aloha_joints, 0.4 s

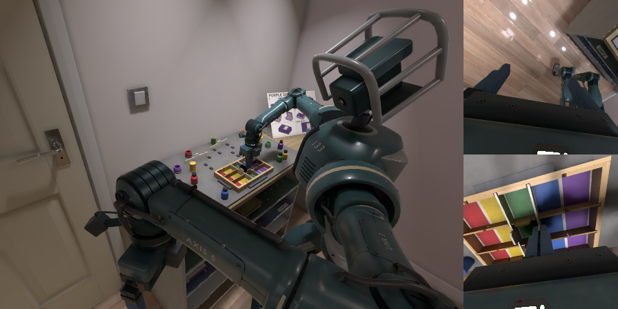R joints 101 66 -119 126 -97 73 -91, 349 -269 49, 0 0 -100, -48 -88 0, 2. L joints -8 108 17 103 109 -93 17, 375 450 246, 0 0 -100, 0 -100 0, 110. Torso joints 357. Base. Camera 221 643 650, 20 -84 -51, -96 -28 8
[-0.146, 1.889, 0.289, 1.795, 1.908, -1.627, 0.303, 1.00, 1.765, 1.158, -2.071, 2.203, -1.700, 1.269, -1.596, 0.02, 0.357, 0.000, 0.000, 0.000]

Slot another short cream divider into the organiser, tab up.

[-0.147, 1.890, 0.289, 1.795, 1.908, -1.627, 0.303, 1.00, 1.764, 1.158, -2.069, 2.204, -1.699, 1.270, -1.596, 0.12, 0.356, 0.000, 0.000, 0.000]
